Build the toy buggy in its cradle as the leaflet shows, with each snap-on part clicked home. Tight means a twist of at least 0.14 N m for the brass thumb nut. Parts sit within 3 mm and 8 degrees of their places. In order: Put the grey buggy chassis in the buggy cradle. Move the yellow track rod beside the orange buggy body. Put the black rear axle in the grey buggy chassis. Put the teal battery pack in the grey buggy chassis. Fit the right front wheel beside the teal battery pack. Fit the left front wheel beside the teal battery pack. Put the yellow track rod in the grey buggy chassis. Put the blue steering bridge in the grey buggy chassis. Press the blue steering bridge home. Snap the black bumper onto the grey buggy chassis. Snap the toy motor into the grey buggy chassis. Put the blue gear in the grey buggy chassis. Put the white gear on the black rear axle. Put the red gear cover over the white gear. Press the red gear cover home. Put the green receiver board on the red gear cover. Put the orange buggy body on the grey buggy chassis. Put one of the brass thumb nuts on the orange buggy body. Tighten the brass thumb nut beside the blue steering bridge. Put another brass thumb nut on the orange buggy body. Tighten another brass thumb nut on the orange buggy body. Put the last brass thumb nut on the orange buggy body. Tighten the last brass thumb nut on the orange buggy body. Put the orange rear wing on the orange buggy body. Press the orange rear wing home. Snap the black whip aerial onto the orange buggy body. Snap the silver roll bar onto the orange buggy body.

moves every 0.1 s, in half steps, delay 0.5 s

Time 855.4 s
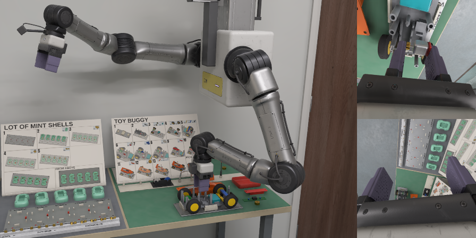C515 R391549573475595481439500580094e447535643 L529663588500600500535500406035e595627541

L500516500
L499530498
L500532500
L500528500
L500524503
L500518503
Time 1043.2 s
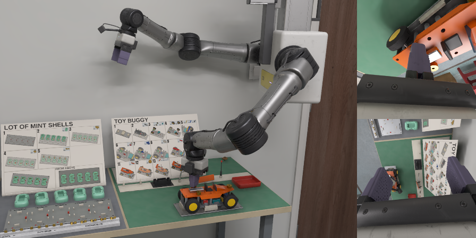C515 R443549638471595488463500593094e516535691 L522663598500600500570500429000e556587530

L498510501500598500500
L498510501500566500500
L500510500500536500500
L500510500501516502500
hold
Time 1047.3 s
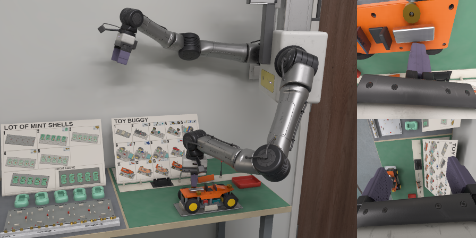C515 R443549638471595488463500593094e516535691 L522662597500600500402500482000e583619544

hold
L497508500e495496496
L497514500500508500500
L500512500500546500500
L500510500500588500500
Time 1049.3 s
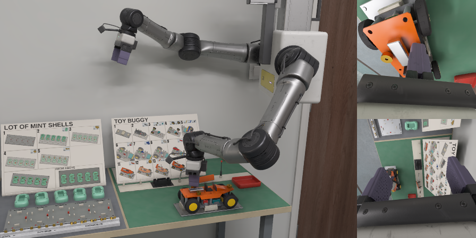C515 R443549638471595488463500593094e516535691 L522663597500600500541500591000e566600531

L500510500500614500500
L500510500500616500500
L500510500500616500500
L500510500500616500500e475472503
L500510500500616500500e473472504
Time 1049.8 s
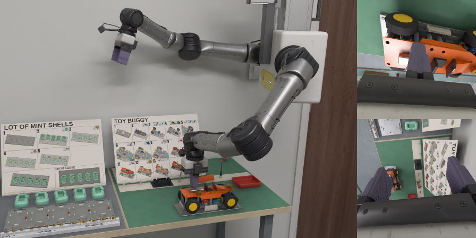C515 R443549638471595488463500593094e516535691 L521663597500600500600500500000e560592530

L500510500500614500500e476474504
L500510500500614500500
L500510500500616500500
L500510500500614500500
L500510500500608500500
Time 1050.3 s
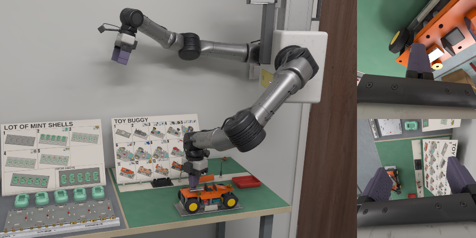C515 R443549638471595488463500593094e516535691 L521663597500600500559500419000e554585530

L500510500500594500500
L500510500500564500500
L500510500500536500500
L500510500500516500500
L500510500500506500500
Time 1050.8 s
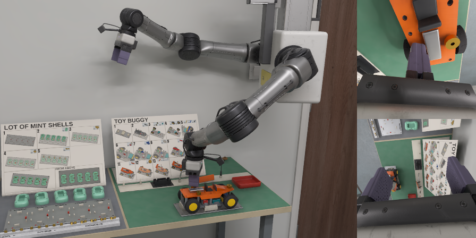C515 R443549638471595488463500593094e516535691 L521663597500600500462500407000e548578531

hold
hold
L500502500
L502494499500492500500
L500494500500454500500
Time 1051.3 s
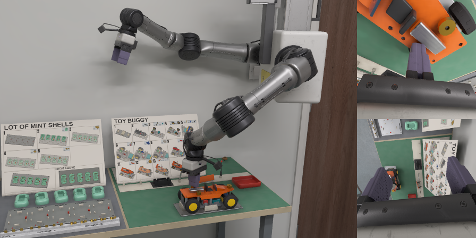C515 R443549638471595488463500593094e516535691 L521663597500600500434500424000e546576531

L500496500500412500500
L500500500500390500500e518524495
L501500502500386500500
L500500500500386500500
L500502500500386500500
L500502500498386501500
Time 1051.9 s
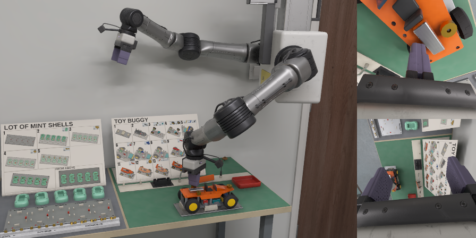C515 R443548638471595488463500593094e516535691 L521663597500600500462500407000e548578530

L500500500500386500500
L500500500500386500500e519522499
L502502499500384500500
L500502500500384500500
L500500500500386500500
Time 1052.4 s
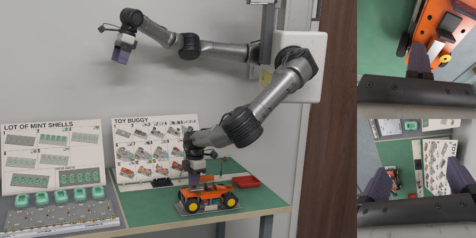C515 R443548638471595488463500593094e516535691 L521663598500600500569500428000e554585529

L500500500500386500500
L501500502500386500500
L501502502500386500500e518524505
L500500500500386500500
L498500501500386500500
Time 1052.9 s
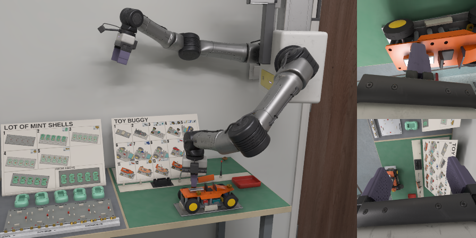C515 R443549638471595488463500593094e516535691 L521663597500600500599500515000e560592529

L500500500500386500500
L500502500500386500500
L500500500500386500500
L500500500500386500500e525528514
L501500502500386500500
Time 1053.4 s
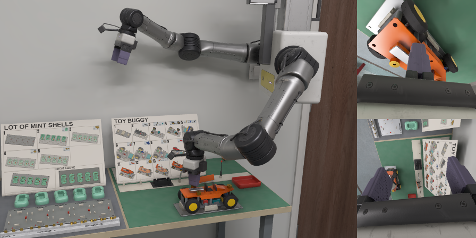C515 R443548638471595488463500593094e516535691 L521662597500600500536500593000e566599531

L500500500500386500500
L500502500500386500500
L500502500500394500500e525532522
L500500500500406500500
L499500498498436501500
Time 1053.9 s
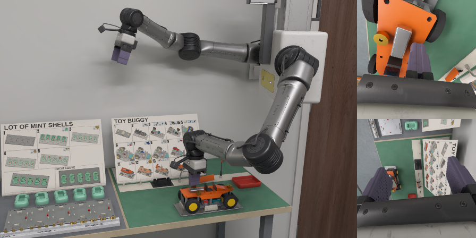C515 R443548638471595488463500593094e516535691 L521662597500600500429500571000e573607534

L500500500498466501500
L500500500500486500500
hold
hold
hold
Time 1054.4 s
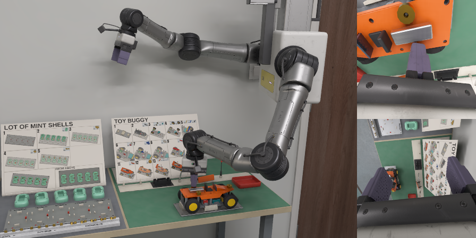C515 R443549638471595488463500593094e516535691 L522663597500600500400500500000e580615540

L500510500
L500520500500508500500
L501516502500546500500
L501514502500588500500
L501514502500608500500e468466476
L501514502500612500500e467464477
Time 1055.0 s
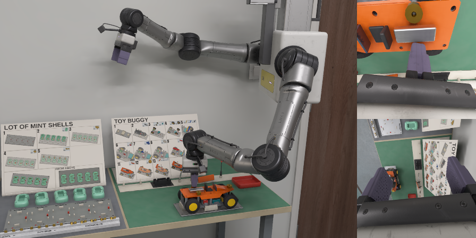C515 R443549638471595488463500593094e516535691 L521663597500600500400500496000e580616540

L501514502500614500500e469468480
L501514502500614500500e474470484
L503514500500614500500e474472487
L503514500500614500500e475472488
L503514500500614500500
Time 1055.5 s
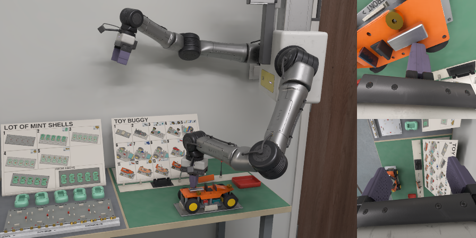C515 R443549638471595488463500593094e516535691 L521663597500600500416500555000e574609536

L502514499500612500500
L502514499500608500500
L500514497500596500500
L500514497500566500500
L500514500500536500500
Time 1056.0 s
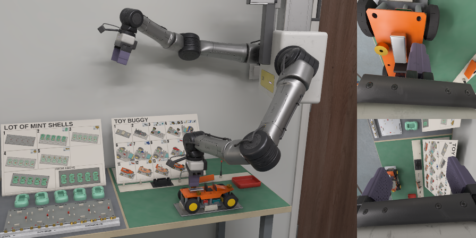C515 R443549638471595488463500593094e516535691 L521664598500600500504500600000e567601532

L500514500500516500500
hold
hold
L501504502500502500500
L503496500
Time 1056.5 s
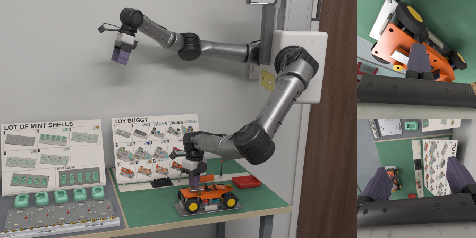C515 R443549638471595488463500593094e516535691 L521663597500600500572500569000e563596530

L501492502
L500492500
hold
L500498500
hold
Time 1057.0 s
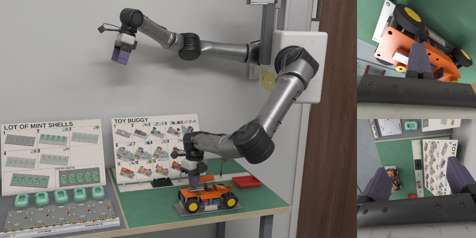C515 R443549638471595488463500593094e516535691 L522663597500600500576500566000e563596530

hold
hold
L500500500500500500525
hold
hold
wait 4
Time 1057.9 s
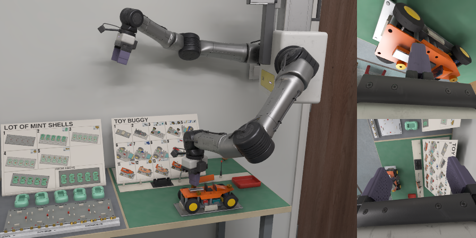C515 R443548638471595488463500593094e516535691 L522662597500600500576500565000e563596530

hold
L495502506
L486504515
L485506518
L492512510
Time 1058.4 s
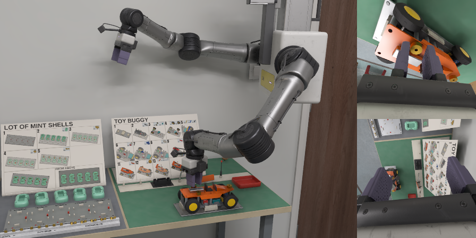C515 R443549638471595488463500593094e516535691 L522662597500600500576500565025e563596530

L498514501
L502510499
L500504500
L500502500
hold
hold
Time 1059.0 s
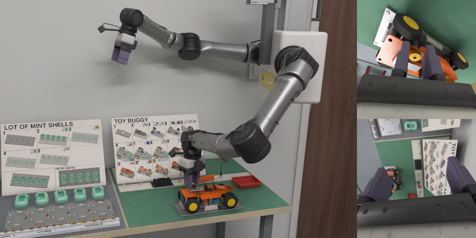C515 R443548638471595488463500593094e516535691 L519664600500600500576500565025e561597533

L500500500500500500484
hold
hold
hold
hold
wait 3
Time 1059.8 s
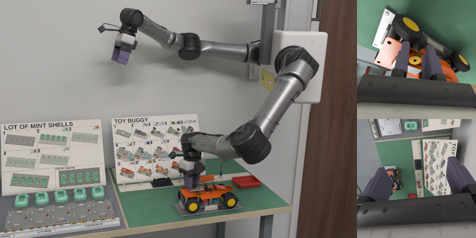C515 R443549638471595488463500593094e516535691 L519665600500600500576500565025e561598533

L501500502500514500500
L504500502500536500500e489486498
L505500504500554500500
L507500503500560500500
L507500503500560500500
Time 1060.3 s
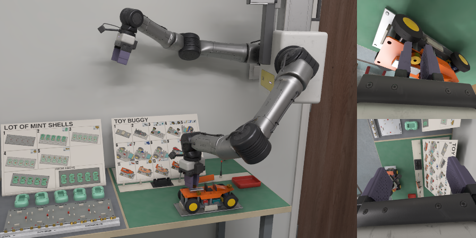C515 R443549638471595488463500593094e516535691 L519665600500600500576500565018e561598533

L506500501500560500500
L506500501500558500500
L507500500500556500500
L504500499500544500500
L502500499500528500500
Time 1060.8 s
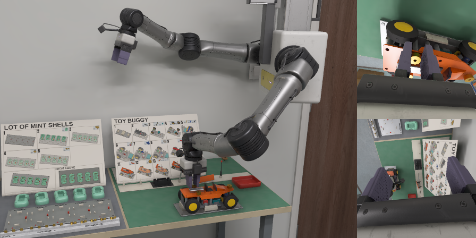C515 R443549638471595488463500593094e516535691 L521665601500600500596500527018e558594532

L500500500500514500500
L500500500
L500500500500504500500
hold
hold
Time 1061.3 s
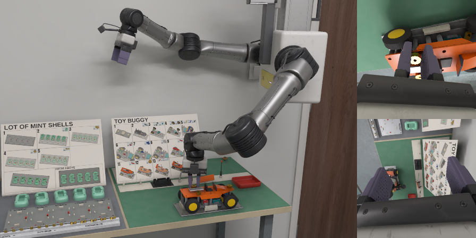C515 R443549638471595488463500593094e516535691 L522665601500600500599500487019e557592532

L500500500500502500510
L500500500500502500506
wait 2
L500494500
L501482502503498500500
L508474521509490499500
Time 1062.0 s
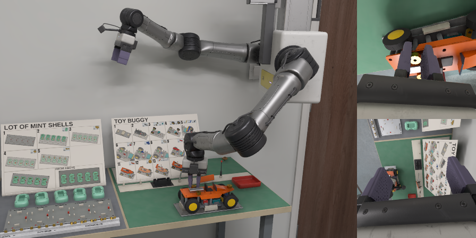C515 R443549638471595488463500593094e516535691 L522665601500600500599500485021e557592532

L521478551518478497500
L533490582526470499500e506526515
L541504598530464501500
L542512602531462503500
L542518602532460504500
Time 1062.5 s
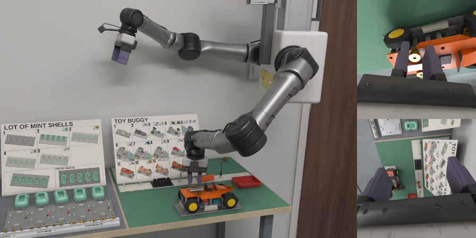C515 R443549638471595488463500593094e516535691 L523662602500600503599500487025e557591531

L539522602532460507500
L539524602531460510500
L533522589528466509500
L525520568521474510500
L514516541513482508500
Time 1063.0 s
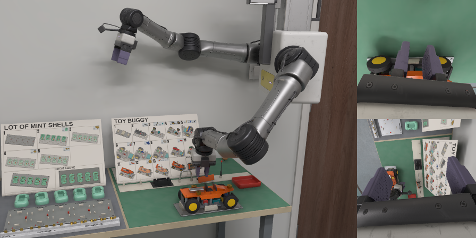C515 R443548638471595488463500593094e516535691 L533663629492595530597501523025e561603538

L508510521508490504500
L503504508504496502500
hold
L501500502
hold
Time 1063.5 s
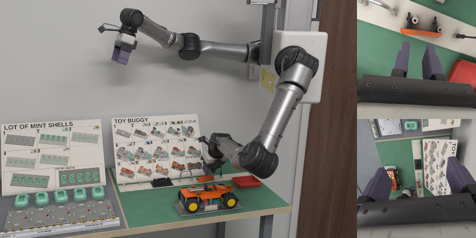C515 R443549638471595488463500593094e516535691 L540668647477587544589501546025e573618549

hold
hold
L498504501500500500540
L496506505500500500540
L495506511500500500540
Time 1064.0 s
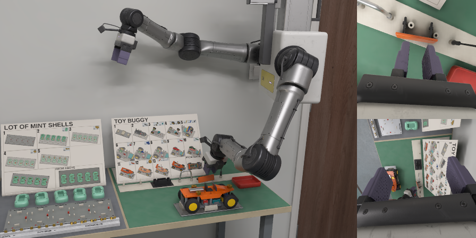C515 R443549638471595488463500593094e516535691 L540668649475586545588501548025e575619550

L495506511500500500540
L494508509500500500540
L496508508500500500540
L496506508500500500540
L497506509500500500540
L495508511
